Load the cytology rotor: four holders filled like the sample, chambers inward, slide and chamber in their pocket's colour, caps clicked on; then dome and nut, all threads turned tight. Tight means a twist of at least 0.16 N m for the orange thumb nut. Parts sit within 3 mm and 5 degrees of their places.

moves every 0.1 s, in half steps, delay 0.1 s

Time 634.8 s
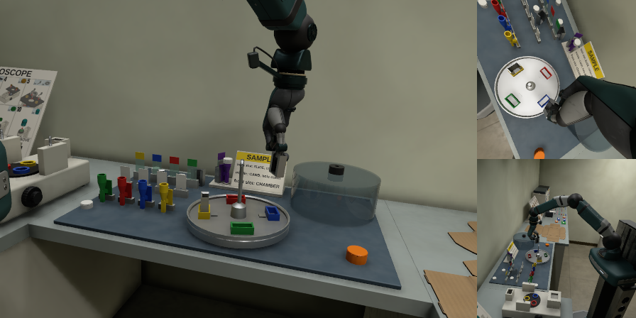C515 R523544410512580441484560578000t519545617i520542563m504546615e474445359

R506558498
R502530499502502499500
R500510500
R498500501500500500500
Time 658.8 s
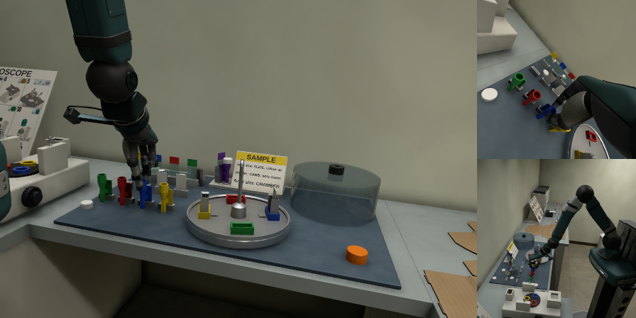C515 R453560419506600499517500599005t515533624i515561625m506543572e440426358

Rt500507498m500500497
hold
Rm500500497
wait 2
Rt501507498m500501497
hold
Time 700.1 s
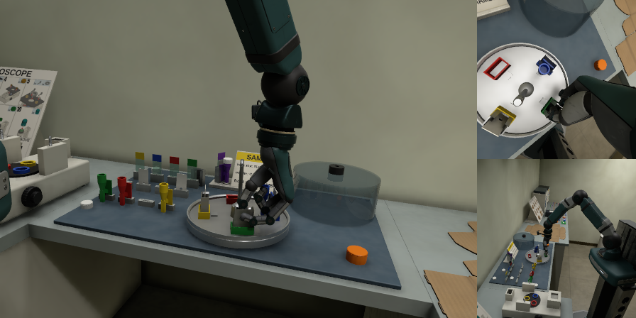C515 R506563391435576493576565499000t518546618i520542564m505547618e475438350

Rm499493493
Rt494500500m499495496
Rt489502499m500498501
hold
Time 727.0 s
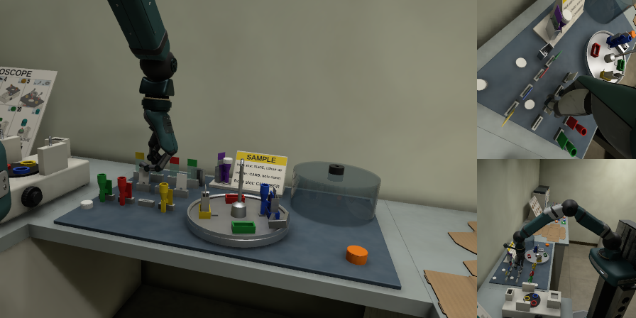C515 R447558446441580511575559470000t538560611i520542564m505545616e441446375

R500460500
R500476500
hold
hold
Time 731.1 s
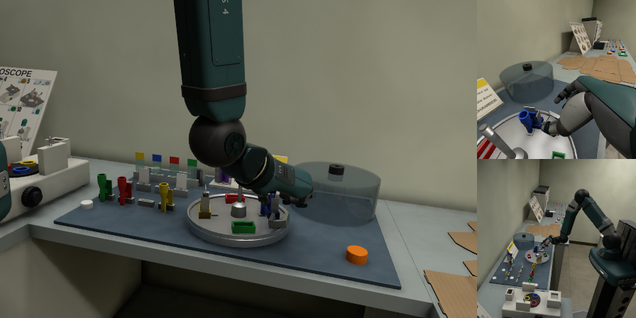C515 R524558399502573568600500497031t515515625i515578626m506544575e477437347

hold
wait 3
R500514500
R500528500
R502534499
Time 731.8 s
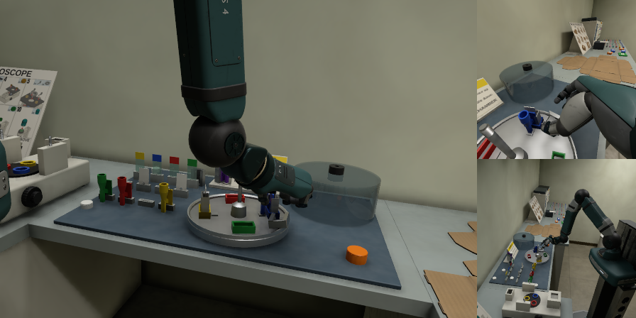C515 R524559399502573568600500497031t515515625i515578626m506544575e477437347

R502534499
R499528498
R500520500
R500510500
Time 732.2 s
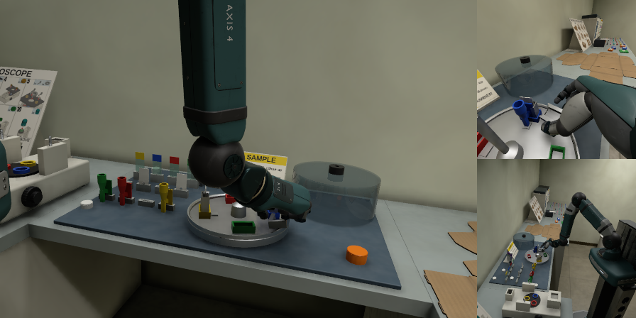C515 R524566399502573568600500497031t515515625i515578626m506544575e481443350

hold
hold
Rt500506500i500494500
hold
Rt500506500i500493500
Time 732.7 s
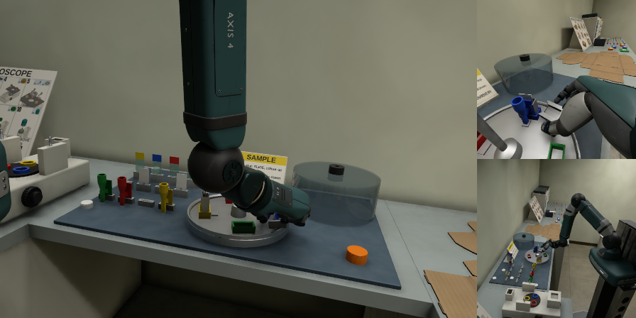C515 R524567399502573568600500497031t515515625i515578626m506544575e481444350

Rt500505500i500493500
Rt500505500i500493500
Rt500501500i500496500
Rt500504499i500495499m500500499
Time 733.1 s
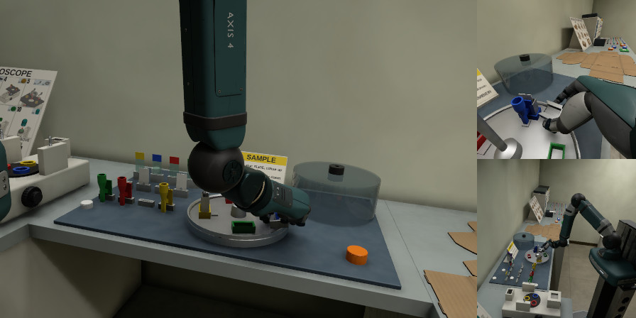C515 R524567399502573568600500497020t515522625i515570626m506544574e481444350

Rt501507498i501492498m500500497
Ri501493498
Rt501509498i501491498m500500497
Rm500500497
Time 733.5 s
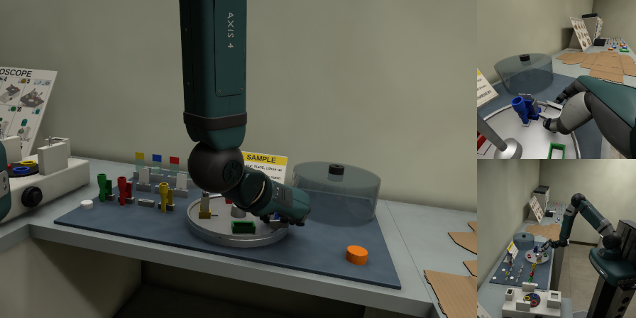C515 R524567399502573568600500497019t515522624i515569626m506544572e481444350

Rt500508499m500500497
Rm500500497
R500498500
R502490499m500500497
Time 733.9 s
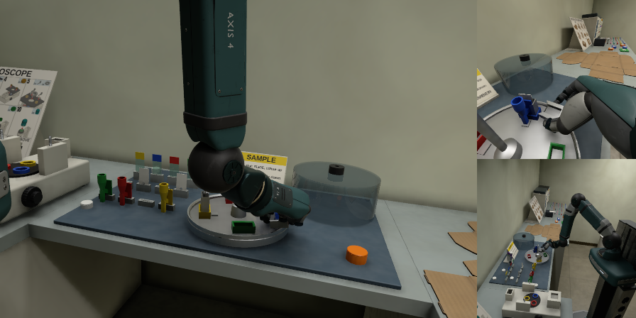C515 R524567399502573568600500497019t515523624i515569626m506544568e481444350

R506480498
R513472493499502498500
R517470490496502498500m500501498
R514480492
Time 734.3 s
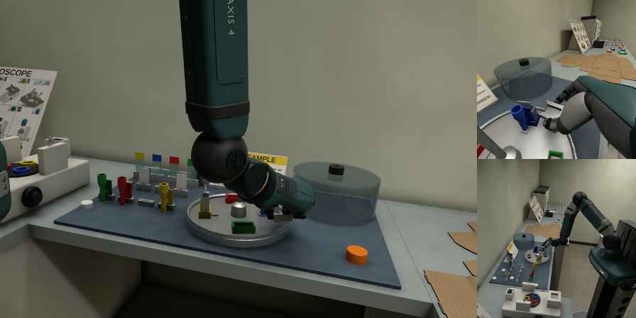C515 R526563398503573568600499496019t515523624i515569626m506544566e480441348

hold
hold
hold
hold
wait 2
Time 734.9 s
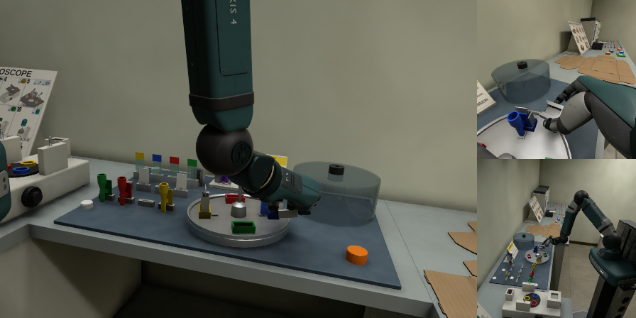C515 R527561397504574567600499496019t515523624i515569626m506545564e480439347

R516500496500502500500
R536502489499506498500
R552508483499508498500
R560514481500510500500
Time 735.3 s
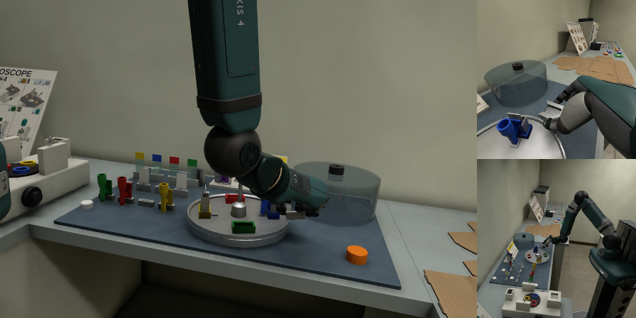C515 R532561396506574567600498493019t515523624i515569626m506545564e481440346

R554528483503512500500
R539540486504510502500
R520540490
R508532494501504502500
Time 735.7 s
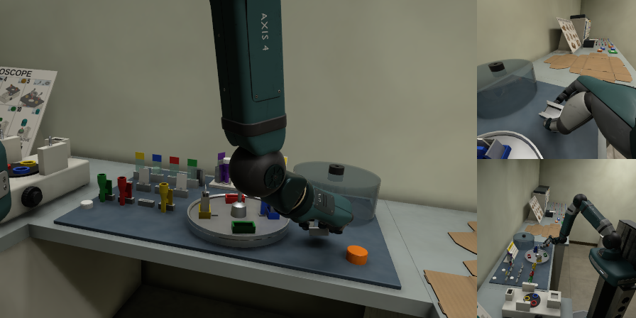C515 R542568393510573567599500486019t515523624i515569626m506545564e487446345

R502516496
R500506497
hold
hold
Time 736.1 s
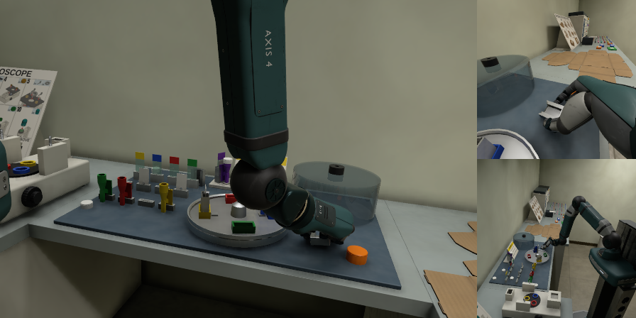C515 R542571392510573568599500485019t515523624i515569626m506545564e489450346

R500502500497498500500t500507499i501492498
R501506502491494501500t500506499i501493499m500500501
R502504503478486501500t500505499i500494499m500499502
R504498505467478502500t500504499i500495499m500499503
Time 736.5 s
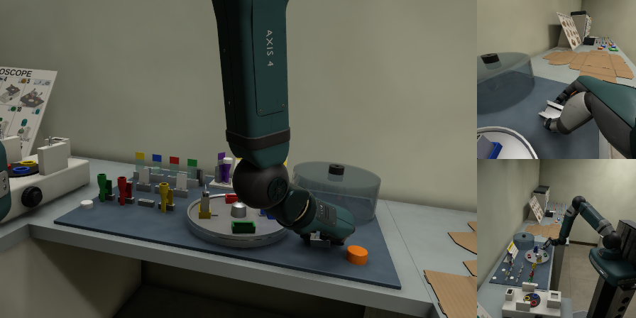C515 R542572392508576564599500488019t515522624i515569626m506545565e489450346

R502498506461472501500i500496499m500499503
R502498506460466499500m500500503
R502498506460464496500t499503500m500500503
R501498509462462495500m500500503
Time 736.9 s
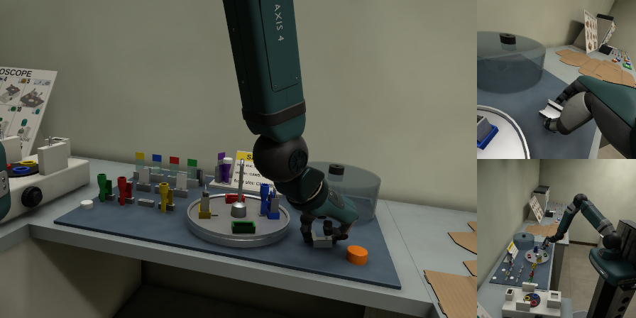C515 R543572393496591541599499510019t516523624i515569626m506543568e487446345

R501498509465462493500
R500498507469460491500m500500502
R497498507472460488500
R497498507472458485500
